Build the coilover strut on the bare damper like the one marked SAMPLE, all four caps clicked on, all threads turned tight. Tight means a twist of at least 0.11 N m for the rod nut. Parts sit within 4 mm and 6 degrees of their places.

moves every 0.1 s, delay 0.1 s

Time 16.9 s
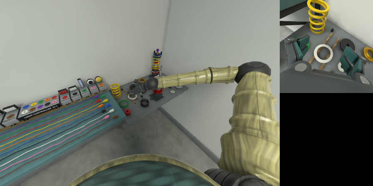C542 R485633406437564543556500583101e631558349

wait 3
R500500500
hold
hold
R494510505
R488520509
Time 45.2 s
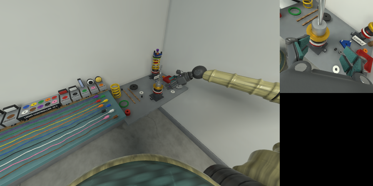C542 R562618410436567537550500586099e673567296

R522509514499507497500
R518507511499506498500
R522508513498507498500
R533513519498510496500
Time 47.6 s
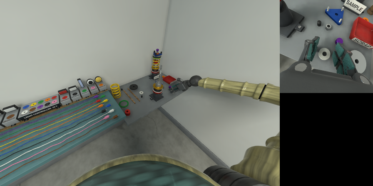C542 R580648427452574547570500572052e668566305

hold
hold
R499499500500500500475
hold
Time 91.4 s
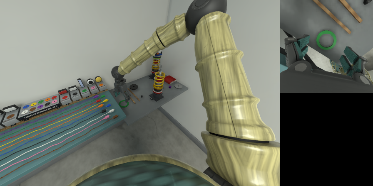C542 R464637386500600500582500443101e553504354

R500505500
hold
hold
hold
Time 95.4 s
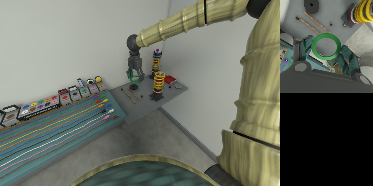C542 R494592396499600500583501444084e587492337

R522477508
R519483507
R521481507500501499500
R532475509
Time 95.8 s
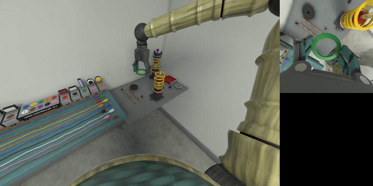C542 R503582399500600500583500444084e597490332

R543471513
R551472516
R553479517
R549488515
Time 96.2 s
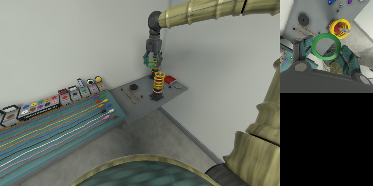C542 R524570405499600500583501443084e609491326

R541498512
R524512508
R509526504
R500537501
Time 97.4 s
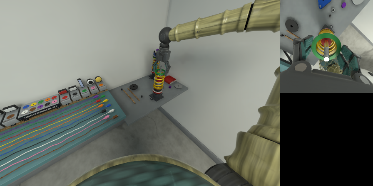C542 R539588410500600500582500443084e620500326

R500510500
R500510500
R500508500
hold
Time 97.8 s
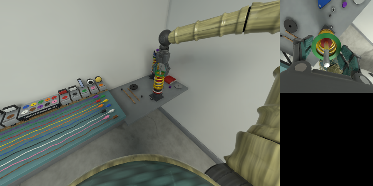C542 R539592410500600500582500443084e620501327

hold
hold
R499500500500500500518
hold
hold
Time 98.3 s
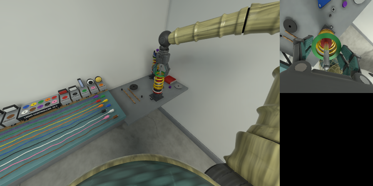C542 R539592410500600500582500443084e620501328

R500500499
hold
hold
R499492500
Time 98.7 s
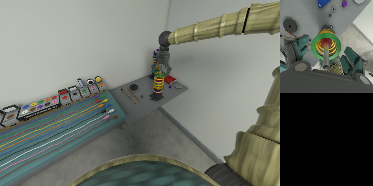C542 R539593410500600500582500443102e620501328

R499478500
R499465499
R499457500
R498460501
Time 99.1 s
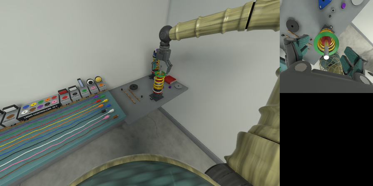C542 R539584410500600500582500443102e620499325

R496468502500501499500
R490480505500503499500
R481489510500505500500
R476495513500505500500
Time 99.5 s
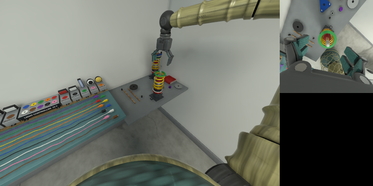C542 R537571411500600500582500442102e616494323

R475498515500506500500
R477500514500506500500
R479503512500505500500
R475511513500507500500
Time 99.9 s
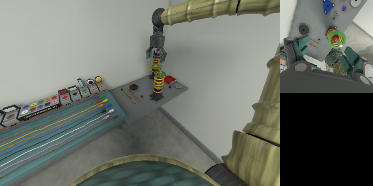C542 R526568417500600500576499435102e605492329

R468523518501510501500
R463536522501512501500
R463544521501513500500
R466550519501513500500
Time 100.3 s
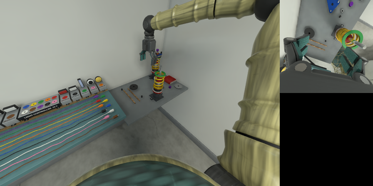C542 R513578425500600500566500424102e591494338

R469552518501513501500
R470554517500513501500
R471554517500513501500
R471554517501513500500
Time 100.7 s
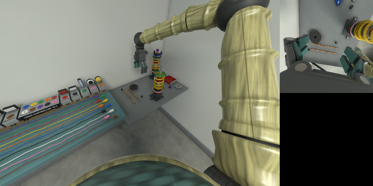C542 R499601433500600499549499413102e575503350

R471554517501513500500
R474552515501511501500
R480547511501508501500
R489537506501505500500
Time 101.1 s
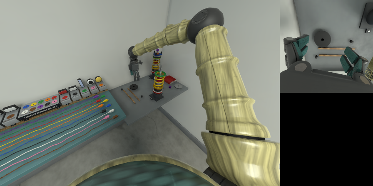C542 R487624440500600499531499405102e559516360

R496525502
R500514500
R500505500
hold
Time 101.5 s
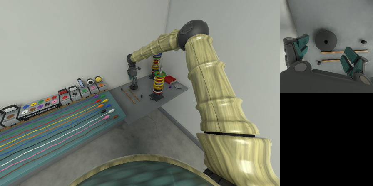C542 R484637442501600499527499404102e554522364

hold
hold
R501511500
R501523501
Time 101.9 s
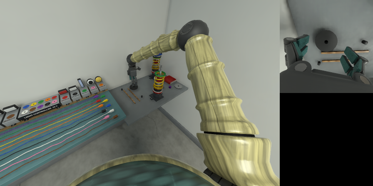C542 R484637442500600500527500404102e554523364

R500528501
R499525501
R500519500
R500511500
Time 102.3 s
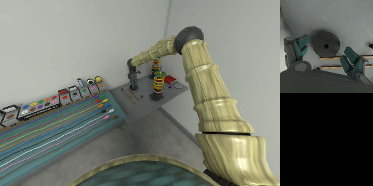C542 R484648443500600499527499404102e553529366

R500505500
hold
hold
R500500500501500500472
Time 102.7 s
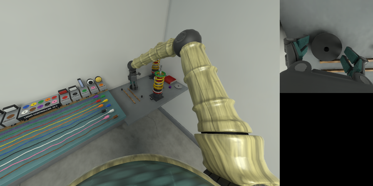C542 R484651443500600500527500404102e553530367

hold
hold
hold
R500497499
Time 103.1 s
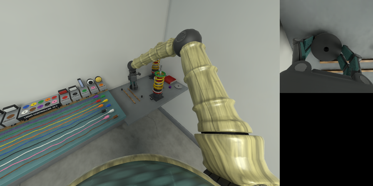C542 R484651443500600500527500404085e553530367

R500486499
R501471499
R506456496
R512447493
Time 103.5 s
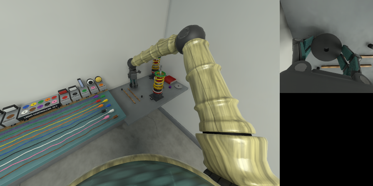C542 R485643442500600501527500404085e554527365

R517443490e521464481
R519442488e523464479
R521442487499501500500e525467478
R522442487e525469477
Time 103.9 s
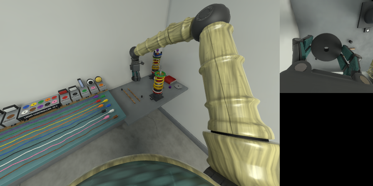C542 R492618438500600501527501404085e563511358

R524444486
R525445485
R528449483
R528454483
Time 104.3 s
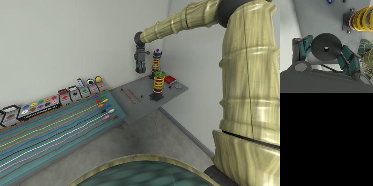C542 R501597432500600501527501404085e575498347

R522466487
R516477491
R515481491
R518478489
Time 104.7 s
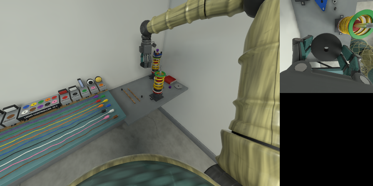C542 R512581426500600500527500404085e585491338

R528471483
R537468478
R543471474
R544480474
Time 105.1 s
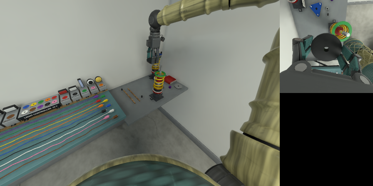C542 R523570420500600501527501404085e597486328

R534492480
R522502487
R510509494
R502511498
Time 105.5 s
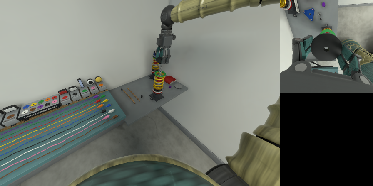C542 R538566410500600500527501404085e611485317

R500508499
hold
hold
R499499500
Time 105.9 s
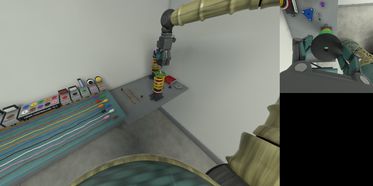C542 R539569410500600500527500404085e611486318

hold
hold
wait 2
R499499500
hold
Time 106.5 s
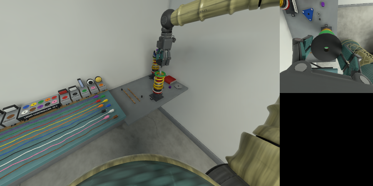C542 R539569410500600500527500404085e611486318

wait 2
R500500499
R500502499
R500505499
R499509499
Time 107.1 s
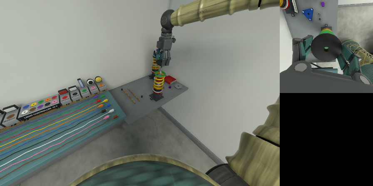C542 R539570410500600500527500404085e611486318

R499516500
R500521500
R500520500
R500516499
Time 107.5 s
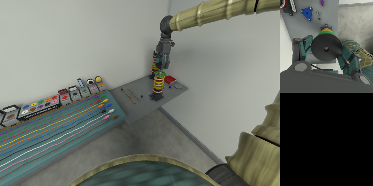C542 R539577410500600500527500404085e612488320

R499516499
R499517499
R499516500
R499514499
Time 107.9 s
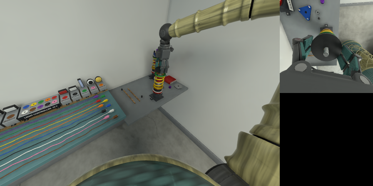C542 R539585410500600500527500404086e612490322

R499511499
R499509499
R499505499
R499501499
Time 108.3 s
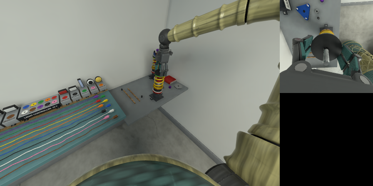C542 R539591410500600500527500404085e611491324

hold
hold
R499500499500500500512
hold
hold
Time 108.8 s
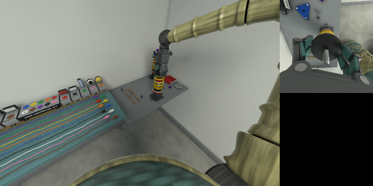C542 R539591410499600500527500404086e612492324

hold
R500493500
R500480500
R500469499
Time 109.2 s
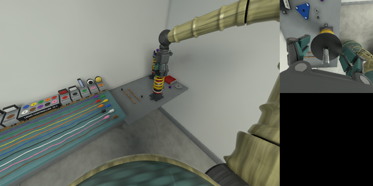C542 R539591410500600500527500404098e612491324

R500463499
R504469503500498499500
R511484507500496499500
R521504512499494500500
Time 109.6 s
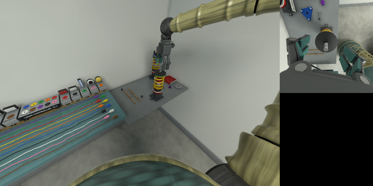C542 R540576411500600500528500404098e612488320

R530522518500491500500
R535533522500489500500
R537536522500488500500
R538536522500488499500
